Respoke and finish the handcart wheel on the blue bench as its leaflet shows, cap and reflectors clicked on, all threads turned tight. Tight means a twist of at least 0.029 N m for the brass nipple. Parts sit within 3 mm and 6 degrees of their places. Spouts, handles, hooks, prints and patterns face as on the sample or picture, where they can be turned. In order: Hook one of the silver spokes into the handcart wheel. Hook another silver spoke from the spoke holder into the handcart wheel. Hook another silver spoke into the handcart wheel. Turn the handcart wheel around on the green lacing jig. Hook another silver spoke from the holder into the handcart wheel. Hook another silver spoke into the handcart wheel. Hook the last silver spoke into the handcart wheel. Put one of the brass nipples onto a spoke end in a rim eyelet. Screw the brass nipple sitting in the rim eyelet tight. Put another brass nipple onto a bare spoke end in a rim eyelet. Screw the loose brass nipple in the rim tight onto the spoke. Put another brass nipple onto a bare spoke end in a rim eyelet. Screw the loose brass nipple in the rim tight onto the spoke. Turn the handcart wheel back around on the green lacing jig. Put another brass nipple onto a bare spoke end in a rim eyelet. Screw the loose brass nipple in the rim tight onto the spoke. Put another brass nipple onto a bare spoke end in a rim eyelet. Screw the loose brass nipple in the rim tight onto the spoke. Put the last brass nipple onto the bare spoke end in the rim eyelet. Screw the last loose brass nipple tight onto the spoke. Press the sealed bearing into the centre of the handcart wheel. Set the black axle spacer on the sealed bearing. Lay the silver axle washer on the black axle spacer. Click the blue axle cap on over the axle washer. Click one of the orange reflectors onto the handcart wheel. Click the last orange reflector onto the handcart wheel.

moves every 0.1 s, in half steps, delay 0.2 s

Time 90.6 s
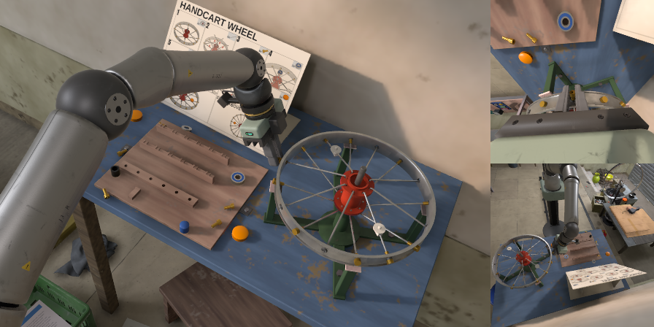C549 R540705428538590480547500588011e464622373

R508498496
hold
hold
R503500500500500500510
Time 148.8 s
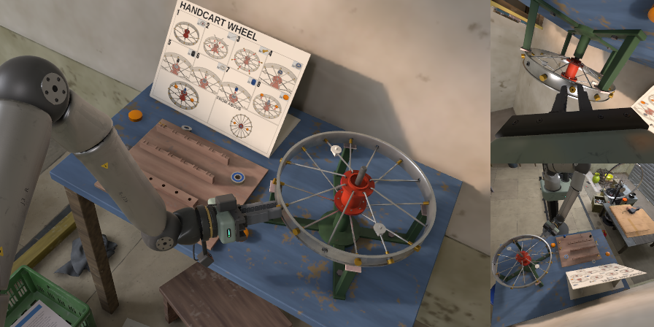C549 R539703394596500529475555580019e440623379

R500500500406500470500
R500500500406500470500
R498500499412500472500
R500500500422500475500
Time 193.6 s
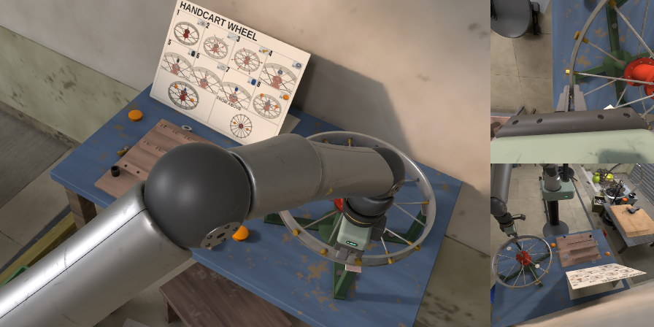C549 R567700369501600501535499594007e502599321

R455500523499526502500
R456500526499526502500
R456500529499526502500
R459500531499526502500
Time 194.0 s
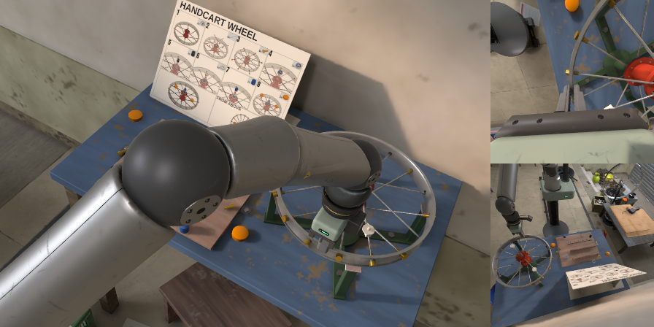C549 R558700372501600500556499583007e496595324

R462500534499526502500e485496516
R464500535500526503500e485498516
R465500536502526501500e482500522
R467500540502526501500e484502523
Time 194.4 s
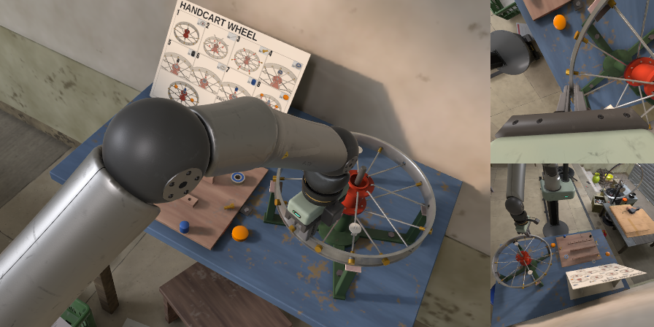C549 R550700378501600500574499567007e492593329

R470500543500526503500
R473500545500526503500
R475500547502526501500
R478500546502526501500
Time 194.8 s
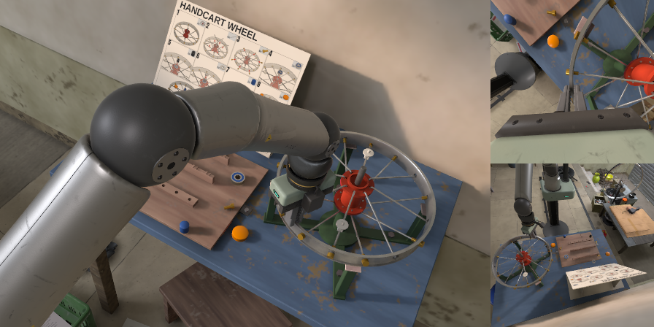C549 R544700386501600500588499548007e488593334

R482500547502526501500
R484500549502526501500
R488500550502526501500
R489500551502526501500
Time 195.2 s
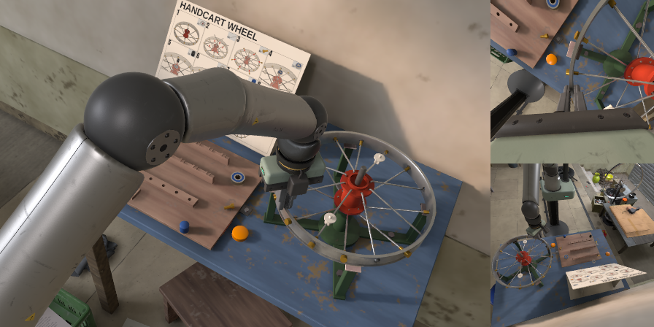C549 R540700395501600500597500525007e485595340

R494500552502526501500
R497500552502526501500
R499500551503524500500
R503500549503524500500
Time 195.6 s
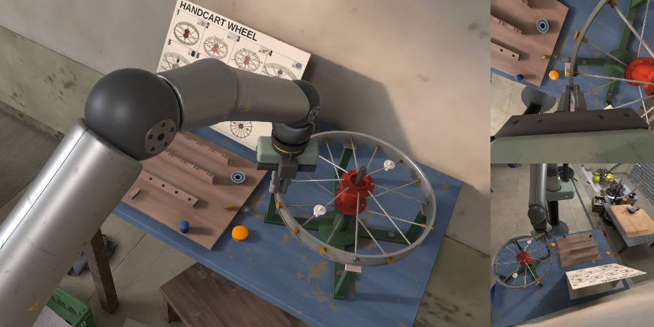C549 R539700405500600499600500500007e483600347

R506500549503524500500
R507500542503518500500
R505500532503512500500
hold
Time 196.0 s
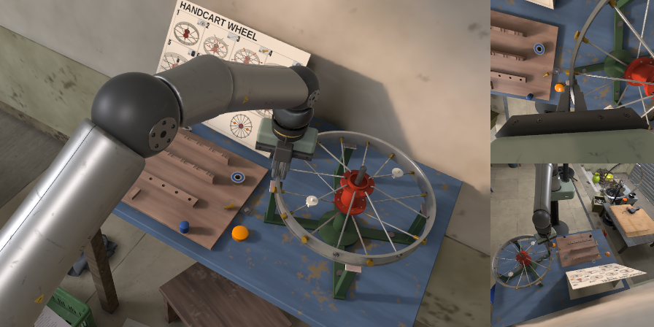C549 R539700414500600499597500477007e482607354

R501500511503496500500
hold
hold
R500502500500500500500
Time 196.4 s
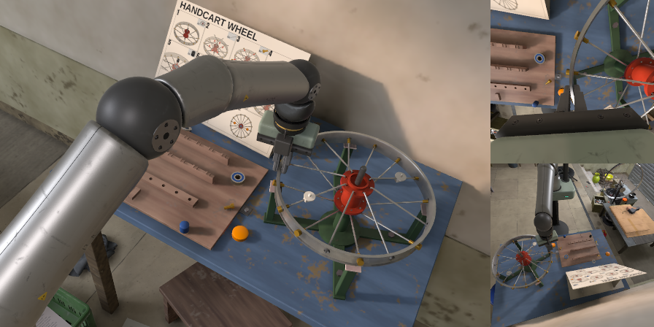C549 R540700418500600499595500469007e483610356

hold
hold
hold
R500500500500500500500
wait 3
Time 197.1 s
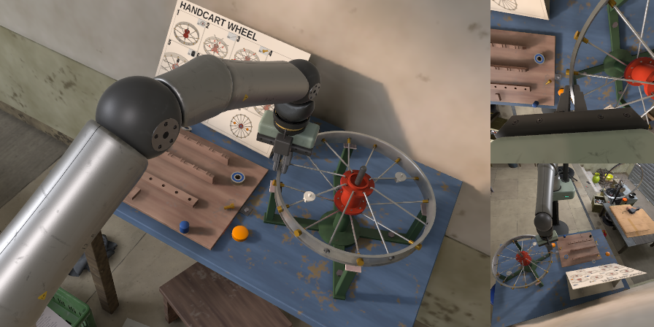C549 R540700418500600499595499468007e482609356

R500500500500500500517
hold
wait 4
R500494503502496501500
R502486504503494500500
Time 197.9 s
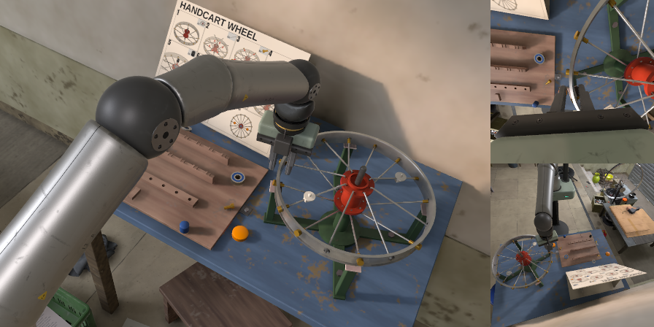C549 R540700418500600499595499468024e482609356

R506474499501492498500
R508464491500486500500
R516458471500474500500
R526454456500460500500
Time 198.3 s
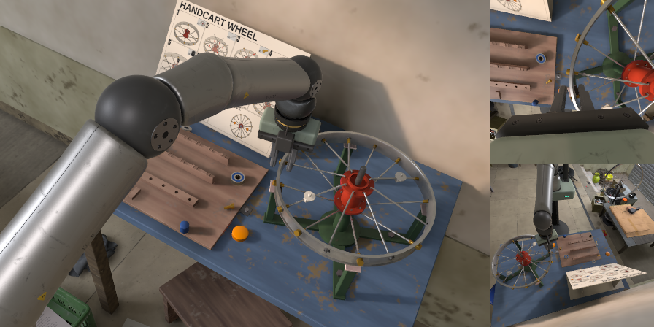C549 R541696418501600500596500472024e482608355

R534460440500444500500
R541470428500432500500
R543480422499426502500
R547488420499424502500
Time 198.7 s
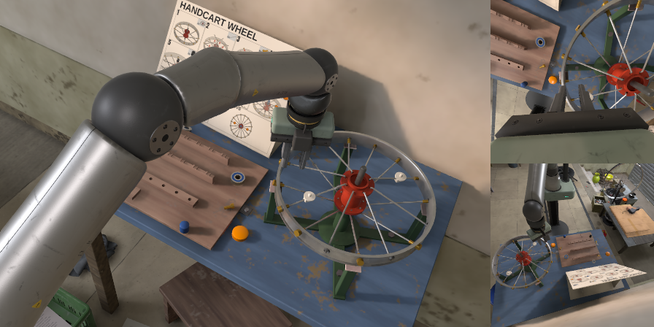C549 R546687409501600500600499503024e484601347

R547496420500424500500
R547500417500424500500
R546510419500424500500e536494444
R546520422500428500500e537500445
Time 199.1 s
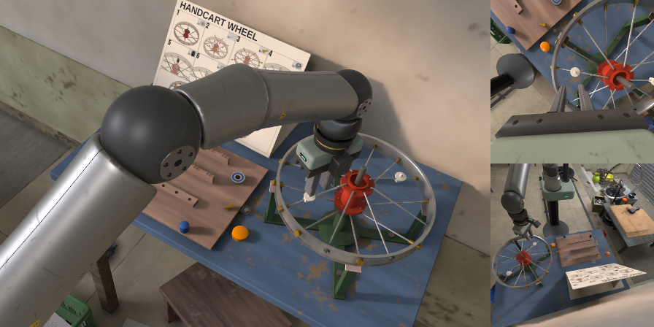C549 R556684391500600500583499556024e490596335

R540524432500438500500
R530528447500452500500
R521526465500468500500
R512520479500482500500
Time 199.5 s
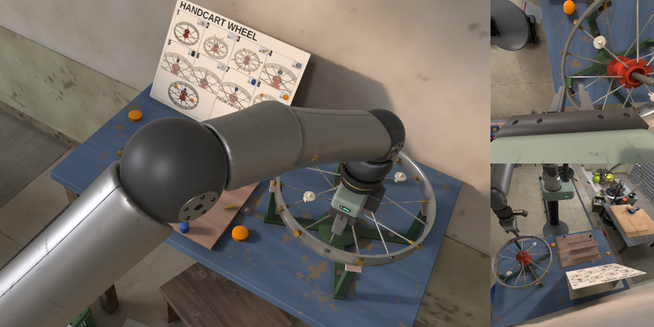C549 R565688374500600501542499591024e497596324

R505512491
hold
R500500500
hold
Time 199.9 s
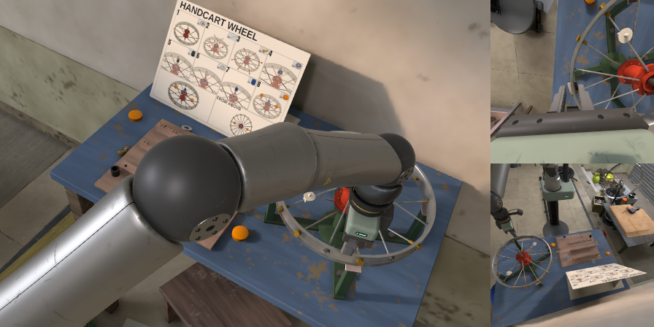C549 R568692368500600501527499596024e500597321

R500502500
R500510500
R500520497497498500500
R500526497
R500528500
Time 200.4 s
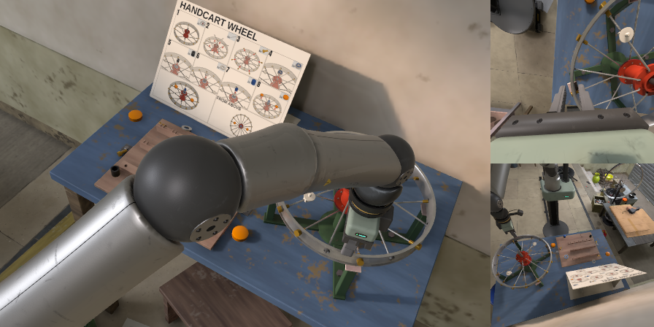C549 R568693368500600501527499596024e500597321

R500522500
R500514500
R500506500
hold
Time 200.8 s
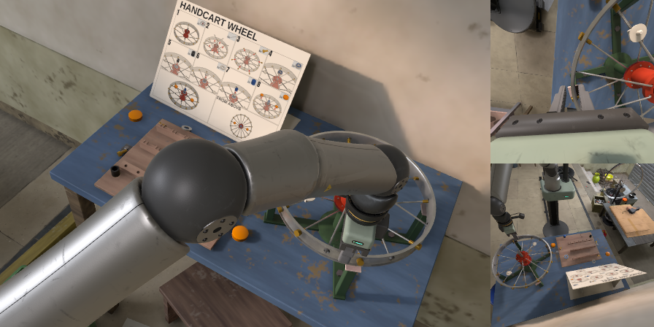C549 R568699368500600499526501597024e502600322

R500500500500500500476
hold
hold
hold
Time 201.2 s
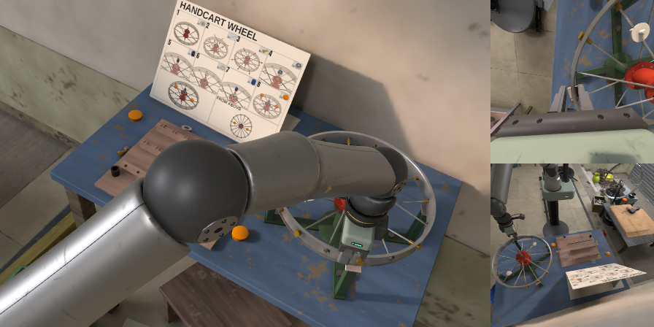C549 R568700368500600500526500597009e502600322

hold
hold
R486500501499500502500
R476500504499508502500
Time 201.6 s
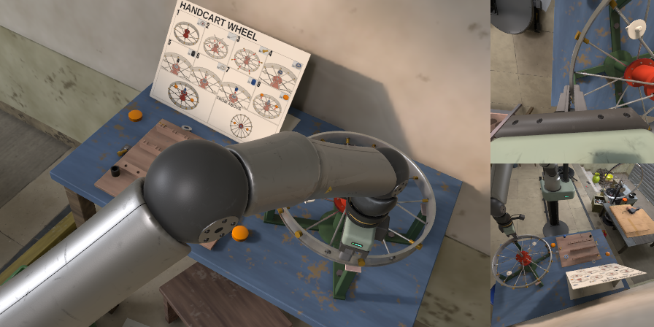C549 R569700368500600500529500596007e502600322

R463500511499518502500
R455500514499524502500
R452500520499526502500
R454500522499526502500
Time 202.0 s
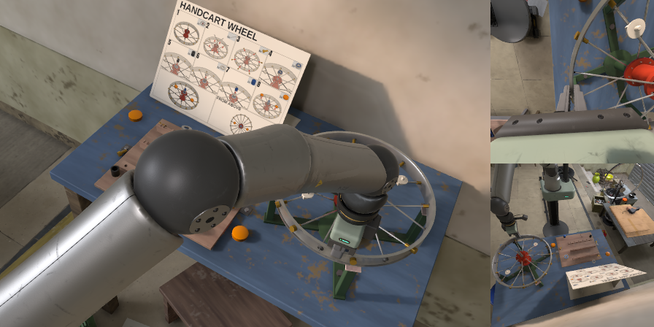C549 R564700370501600500541500591007e499598323

R454500524499526502500
R456500529499526502500
R457500530499526502500
R459500534499526502500
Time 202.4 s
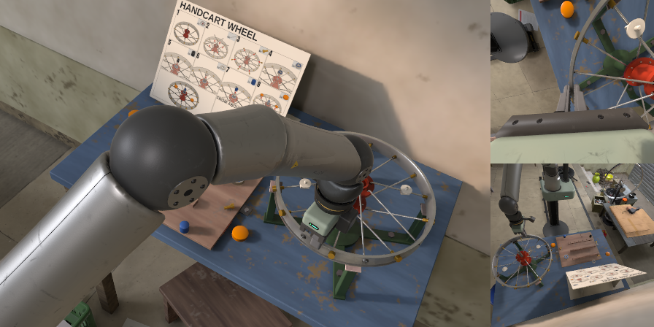C549 R555700374501600500562499578007e494594327

R461500535499526502500
R464500538499526502500e485500519
R465500539499526502500
R469500541500526503500
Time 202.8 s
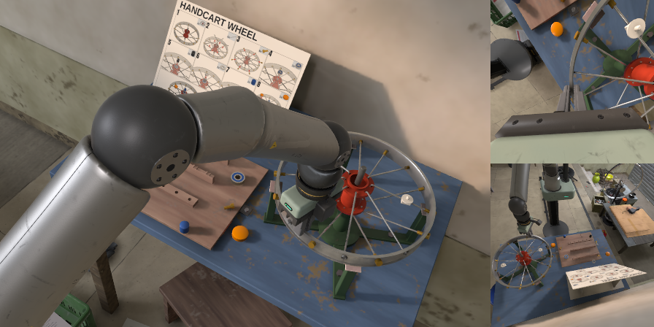C549 R548700381501600500580499561007e488593332

R472500544500526503500
R473500545502526501500
R476500548502526501500
R478500549502526501500
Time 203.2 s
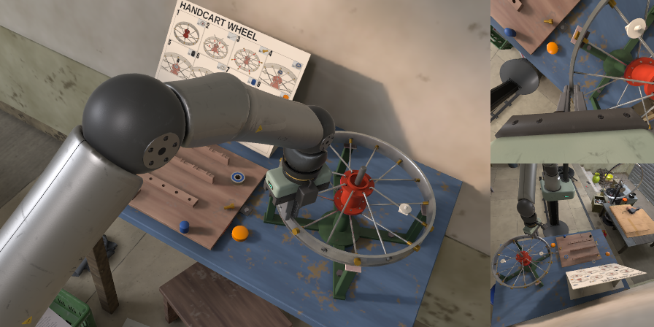C549 R543700389501600499592500539007e485594337

R482500550502526501500
R485500550502526501500
R489500551502526501500
R491500552502526501500
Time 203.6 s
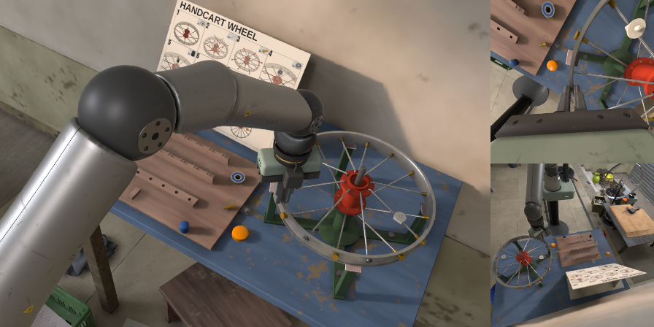C549 R539700399501600499599500515007e482596344

R495500553502526501500
R498500553502526501500
R502502551502526501500
R503502549503524500500
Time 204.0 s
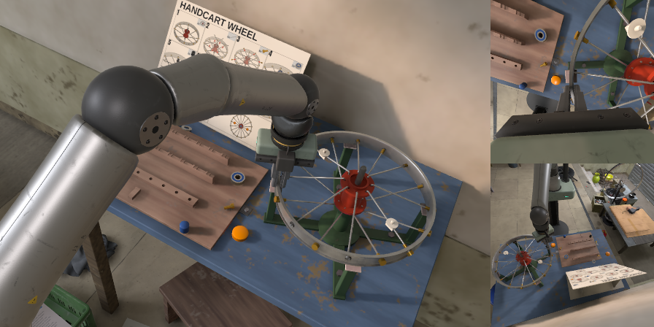C549 R539700409500600499600500491007e481602351

R504502542501518498500
R503502531503512500500
R502502520503504500500
hold
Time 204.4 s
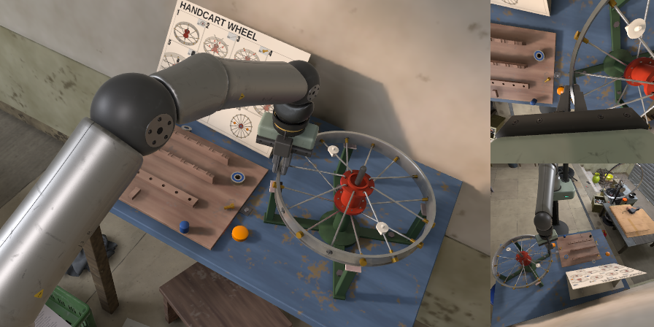C549 R540700417500600498596499471007e481609357

hold
R500500500500500500500
hold
hold
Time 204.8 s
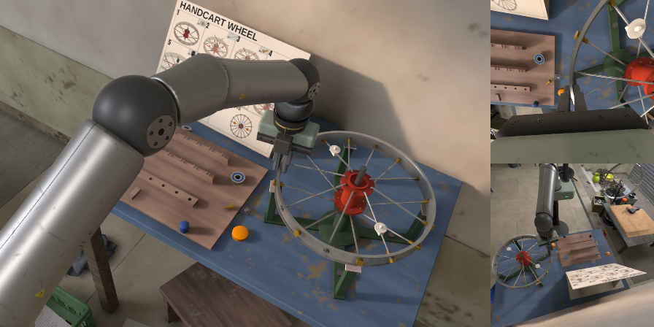C549 R540700418500600498595499468007e481610358

hold
R500500503500500500517
hold
hold
hold
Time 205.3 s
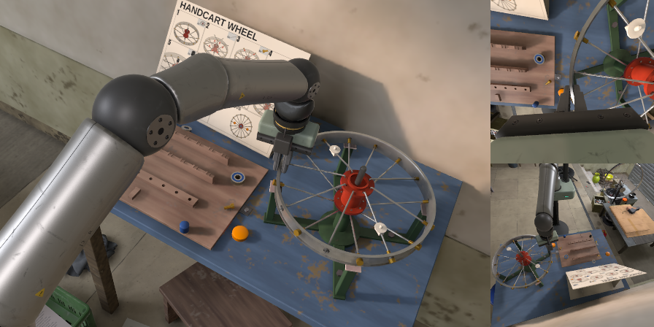C549 R540700418500600498595499468012e481610358

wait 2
R499496502502498501500
R498488506502494501500
R491478508500490500500
R480474509500484500493
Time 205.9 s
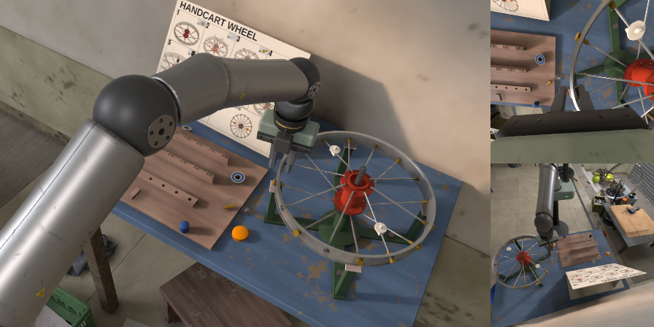C549 R540699419500600499595500469024e481610357

R461474512498472499500
R445480520497456497500
R426492527494442498500
R415506528493432496500
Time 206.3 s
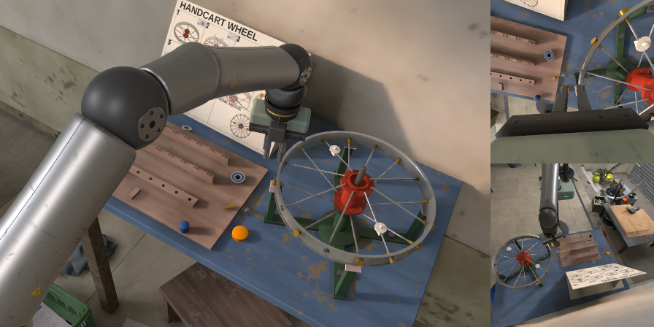C549 R534694421501600498599499486017e478607357

R409514532491428498500
R408520533493428499500
R409526532492428501500
R409526532490428500500
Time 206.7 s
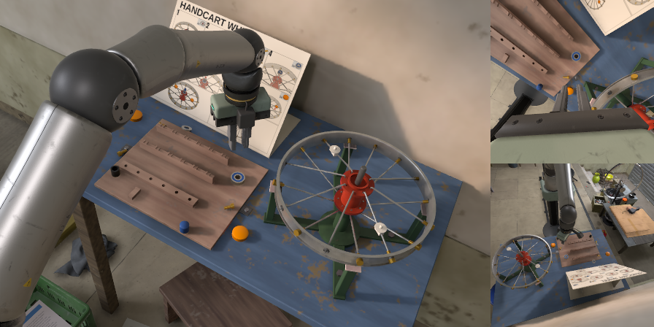C549 R515695428505600494592498538017e470603359

R409528532489430501500
R409532532489430501500e475518521
R409532532489430504500
R409534532489432504500
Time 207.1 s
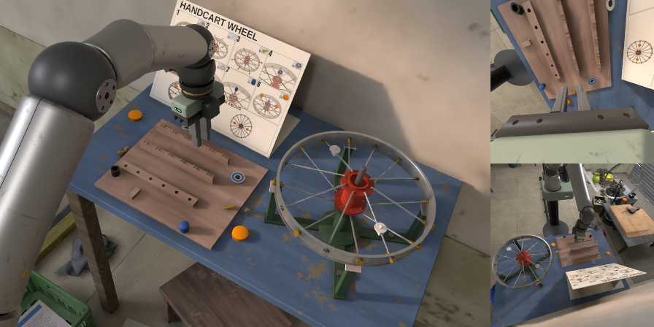C549 R495701436509599490559503581017e462605364

R409536532487432503500
R409538529486432504500
R411538530486432507500
R413542530486432507500
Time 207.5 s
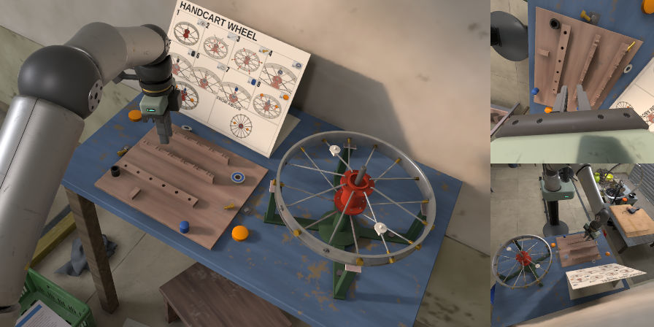C549 R475709443512598486509513599017e456611370

R415548528485434506500
R417550525485438506500
R428550521488448505500
R444546518491458505500
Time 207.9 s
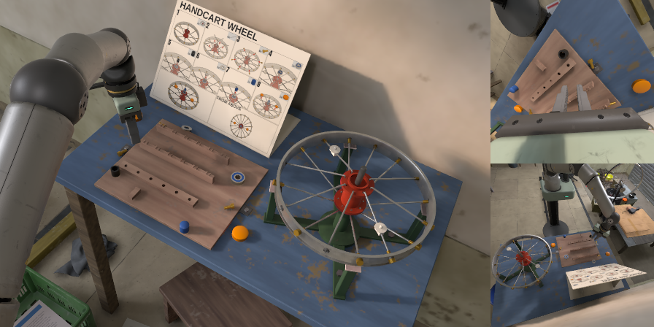C549 R455719450516597482458523588017e448622377

R463536511495472503500
R478526505497486503500
R490512502
R499504502500500500500
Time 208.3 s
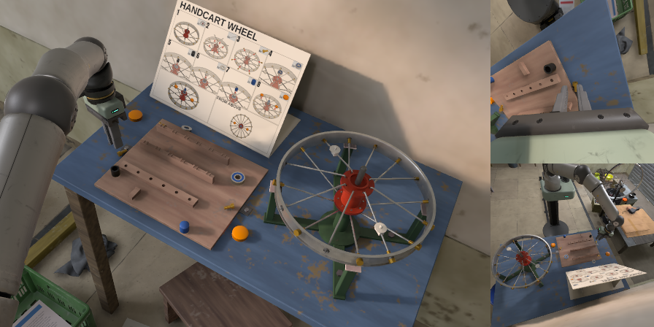C549 R444728453518597481435526571017e441634382

hold
hold
R501512498
R504522495
R507528495
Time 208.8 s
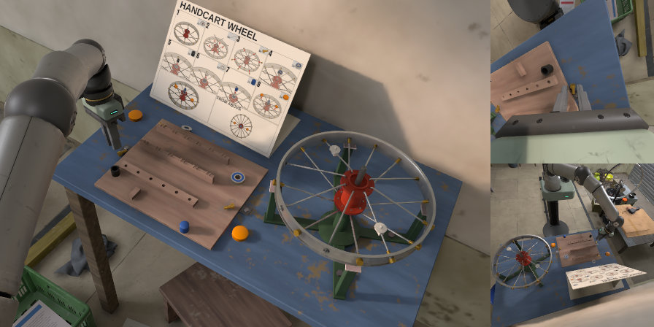C549 R444729454517597481434526571017e440636382

R507528495
R504522495500498500500
R503514497
hold
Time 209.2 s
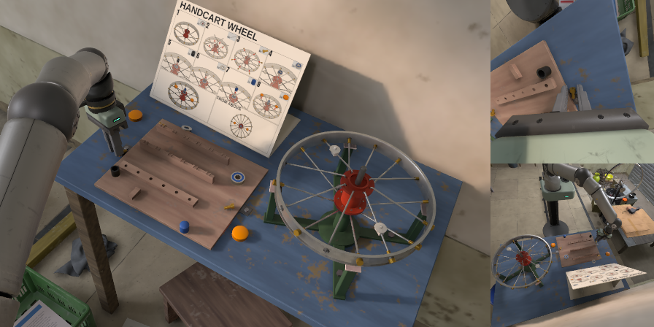C549 R445735453517597481434526571017e441638383

R500504500500500500493
hold
hold
hold
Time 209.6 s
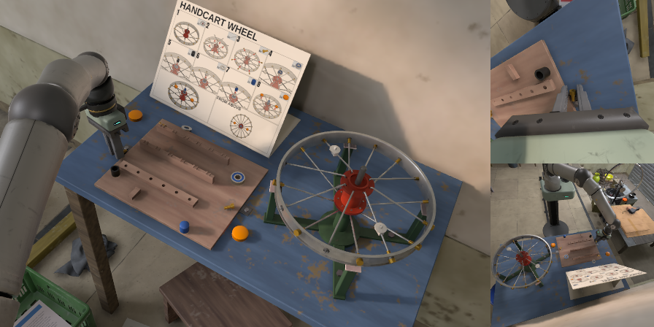C549 R445736452518597481434526570011e441638383

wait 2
R498504499502500501500
R497502497503500503500
R488502495510500510500
R479502491518500520500
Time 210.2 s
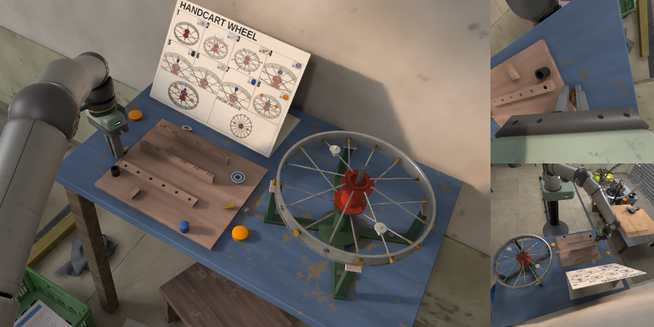C549 R445736452518597482434525570011e441638383

R475502487521500522500e543444479
R475502487521500522500
R484502492513500516500
R493502496505500507500
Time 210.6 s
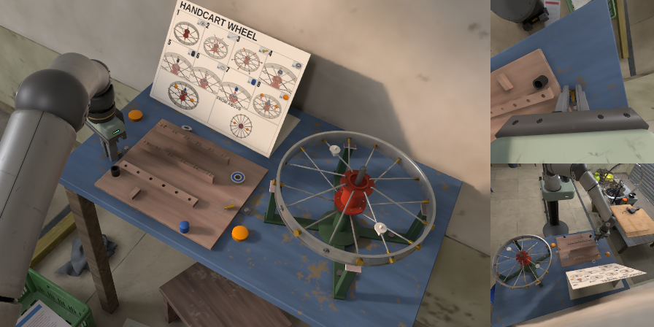C549 R441736450505600495431507572012e447629380

hold
hold
hold
R500502500502502501511
hold
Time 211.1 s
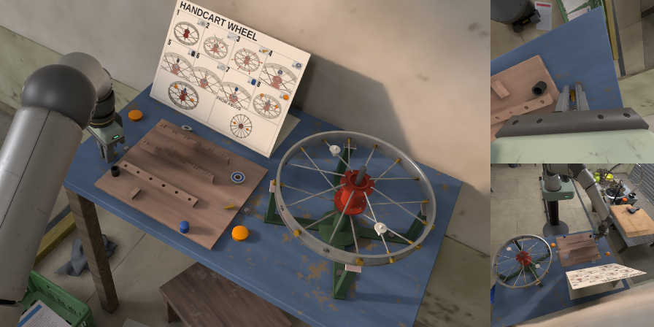C549 R439736450500600499431501572011e451625378

R500502500500500500500
hold
hold
hold
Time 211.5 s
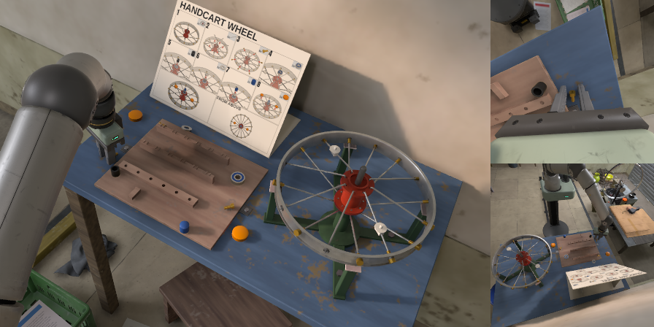C549 R439737450500600500431500573022e451624377

R502500501
R502502501
R502504501
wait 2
R500500500500500500478
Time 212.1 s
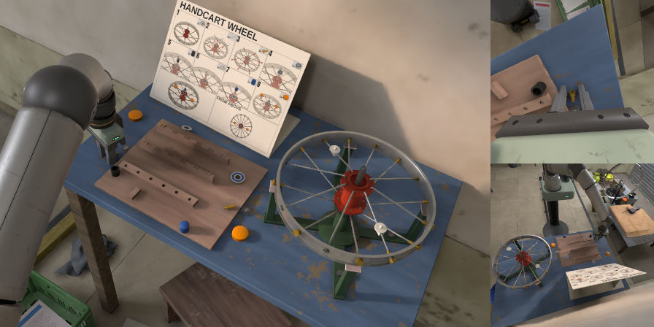C549 R440737450500600500431500573022e451625378

hold
hold
hold
hold
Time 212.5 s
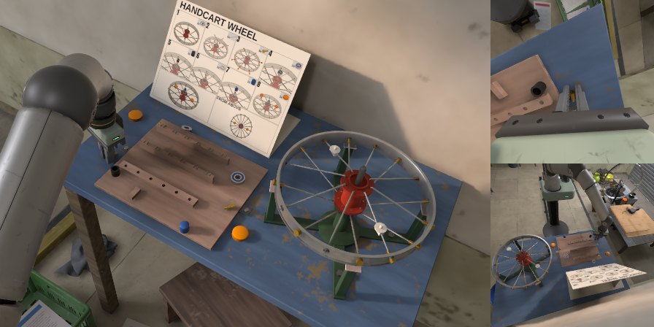C549 R440737450500600500431500573011e451625378

hold
R500494500
R503486500500502500500
R514474499498506499500
R529464496498512496500
R553456492498522493500
R574454488496530489500
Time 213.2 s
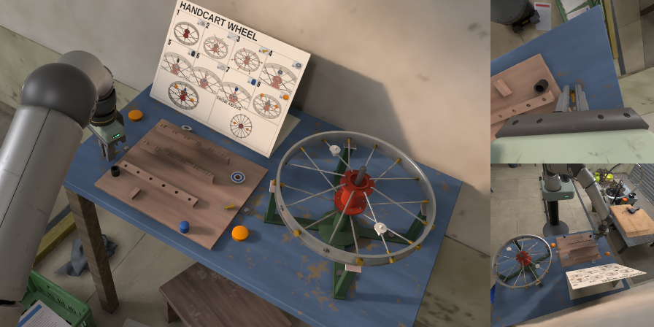C549 R441734450500600499433501574011e451623377

R595460485497538485500
R606468481497546482500
R613472482497548482500
R616476481498546480500
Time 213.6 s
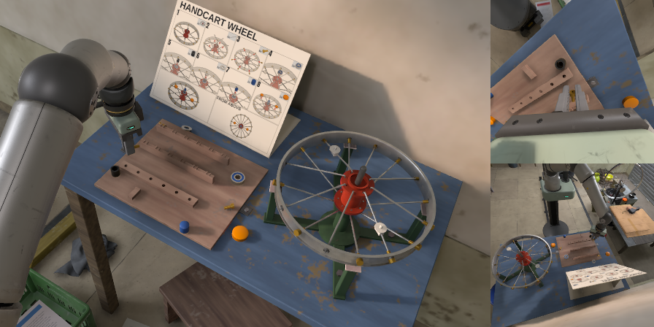C549 R457725447508600497451507587011e453616373

R616480481501544480500e521498494
R615480480502544481500e525502495
R616482479502544481500e521506496
R616482479504542480500e521510499
